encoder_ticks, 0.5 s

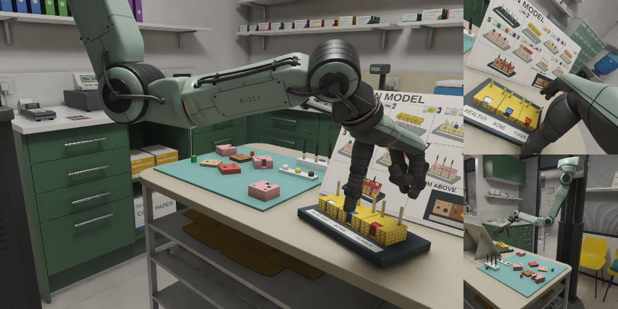R joints 68 14 90 28 -73 -43, 396 -485 110, 8 -3 -100, 90 -43 9, 115, tips 20 -12 148, 30 124 150, 8 120 150, -13 49 80. Torso joints 813. Base. Camera -218 -681 347, 71 65 -27, 67 -74 1
2822,2211,3068,2372,1220,1560,115,20,-12,148,30,124,150,8,120,150,-13,49,80,813,0,0,2048

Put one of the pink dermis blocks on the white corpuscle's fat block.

2811,2204,3093,2371,1200,1560,106,20,-3,148,30,119,150,8,119,150,-13,48,79,813,0,0,2048
